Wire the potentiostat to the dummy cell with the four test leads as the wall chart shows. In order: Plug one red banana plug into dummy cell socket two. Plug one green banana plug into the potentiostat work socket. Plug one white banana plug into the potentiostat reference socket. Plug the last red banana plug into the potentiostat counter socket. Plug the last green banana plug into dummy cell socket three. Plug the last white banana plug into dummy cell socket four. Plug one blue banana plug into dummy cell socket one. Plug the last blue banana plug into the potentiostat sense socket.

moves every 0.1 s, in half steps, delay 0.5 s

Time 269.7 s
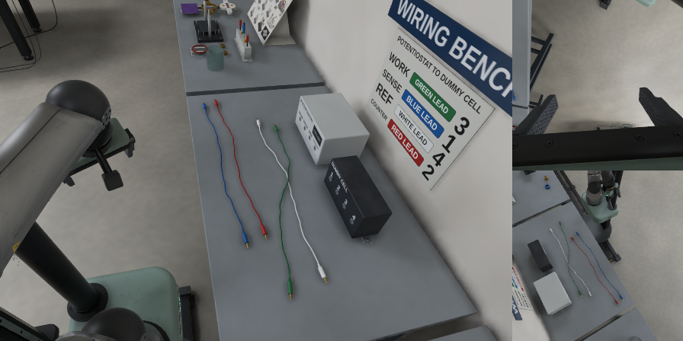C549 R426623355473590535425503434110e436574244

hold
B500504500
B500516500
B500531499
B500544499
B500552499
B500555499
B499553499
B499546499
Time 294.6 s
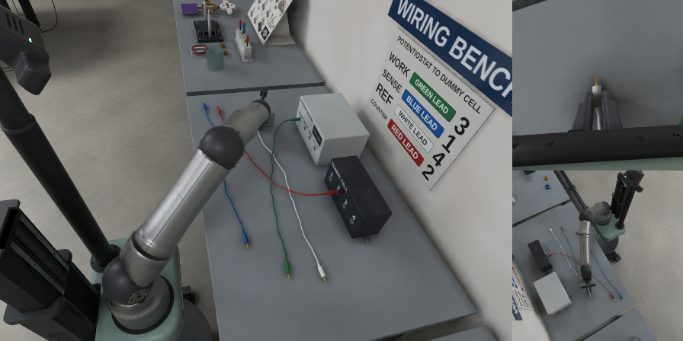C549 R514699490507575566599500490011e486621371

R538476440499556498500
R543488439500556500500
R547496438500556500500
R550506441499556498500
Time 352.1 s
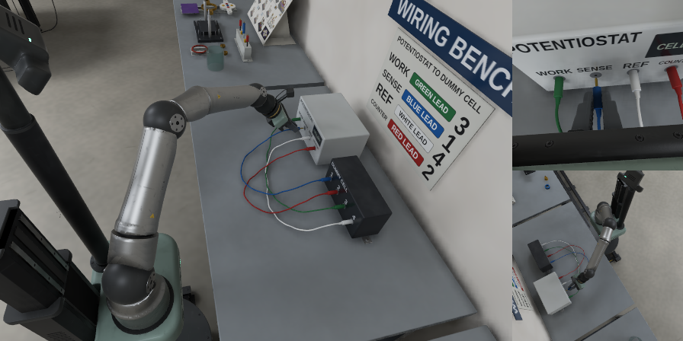C549 R548689471570570516522500402011e450624394

R515500505
R515500505
R520500504
R522500504
R522500504
R524500506
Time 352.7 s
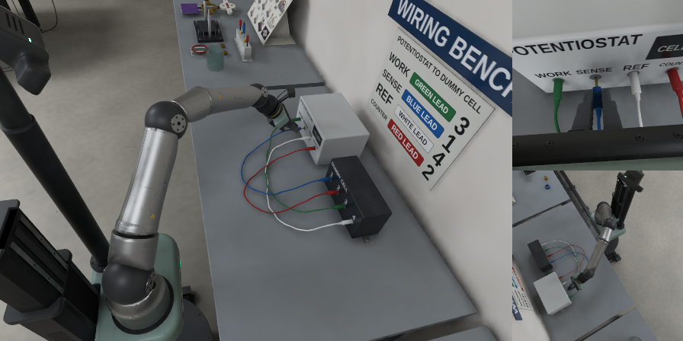C549 R549689471570570516522500402011e452625395

R514500504
R503500500
R500500500
hold
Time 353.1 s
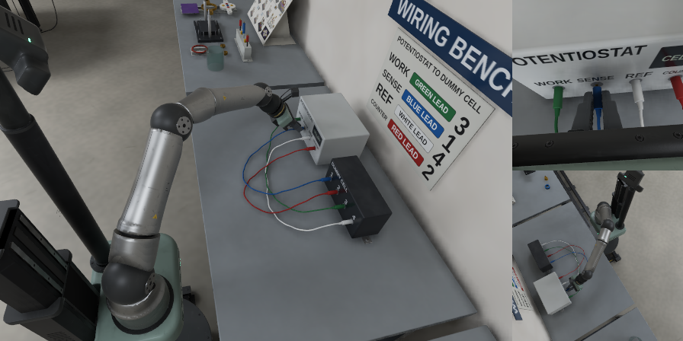C549 R552689472569570515522500402011e454627395

R502498499
hold
R502498499500502500533
hold
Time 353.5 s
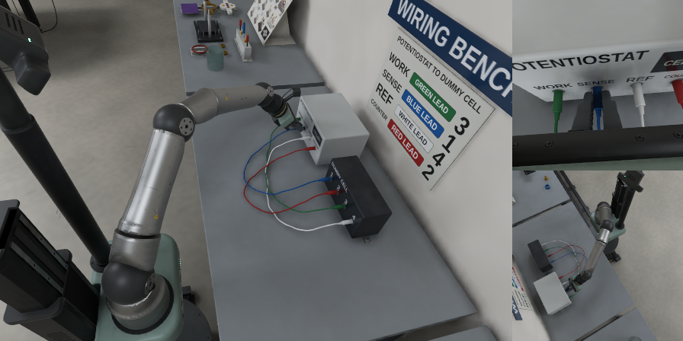C549 R553689472569570516522500402011e455627396

R500500500
hold
R497498500
R489482499
R478462496
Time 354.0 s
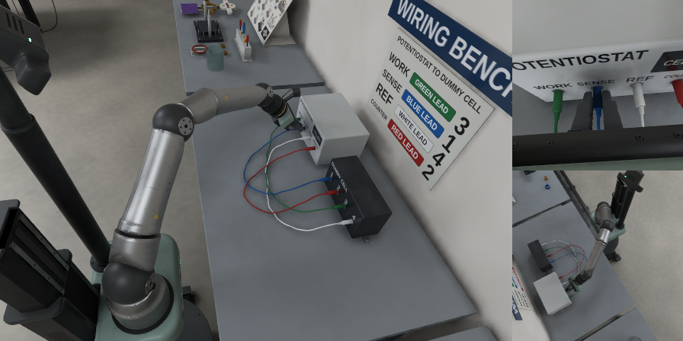C549 R553689472570570516522500402025e455627396

R467438492
R458420491
R451404489
R448398489
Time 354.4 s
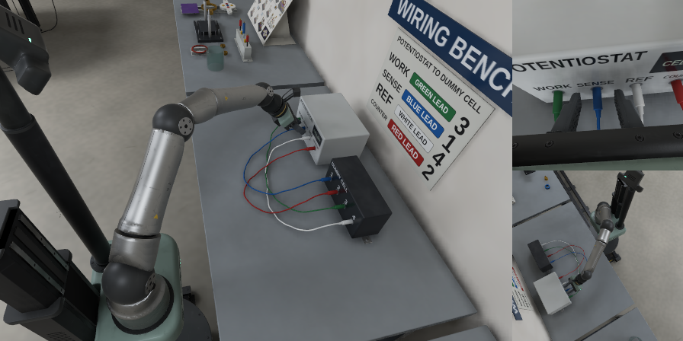C549 R553689472570570515521500402044e455627396

R454404490
R464418492
R475438493
R483458496
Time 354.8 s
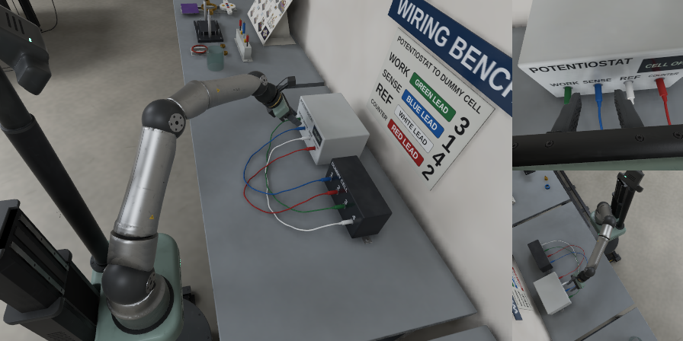C549 R546676470570570516521500402044e450620391

R492480499
hold
hold
hold
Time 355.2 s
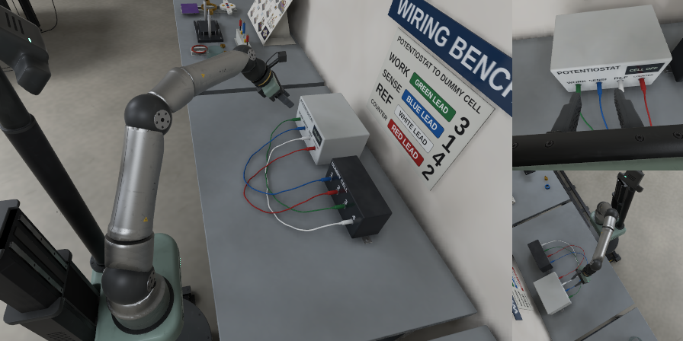C549 R536655468570570516521500402044e445612383

hold
hold
hold
hold
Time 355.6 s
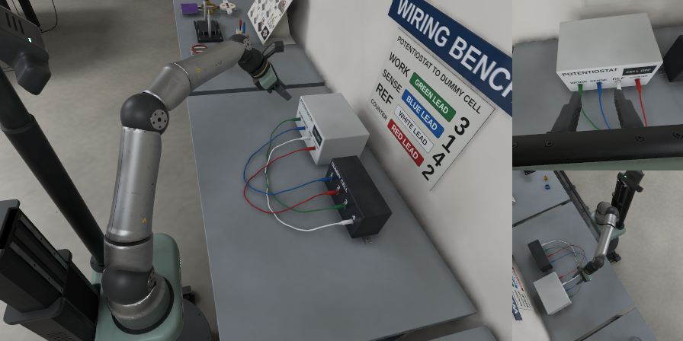C549 R533649468570570515521500402044e444611382

hold
hold
hold
hold
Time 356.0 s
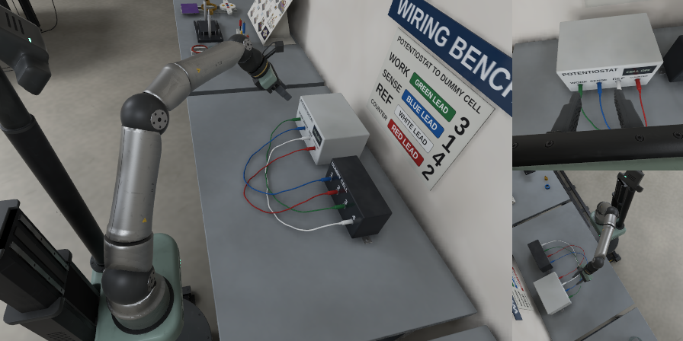C549 R533649468570570515521500402044e444611382

hold
hold
hold
hold
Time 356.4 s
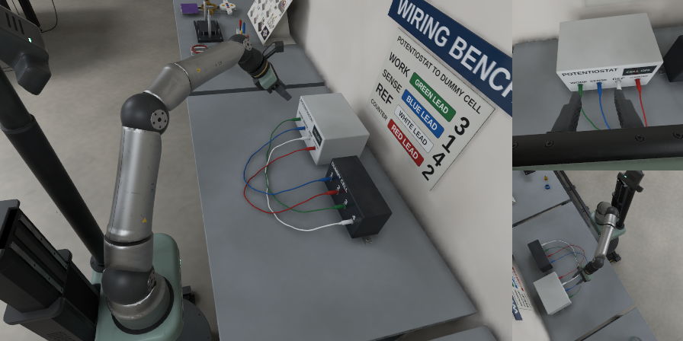C549 R533649468570570515521500402044e444611382

done
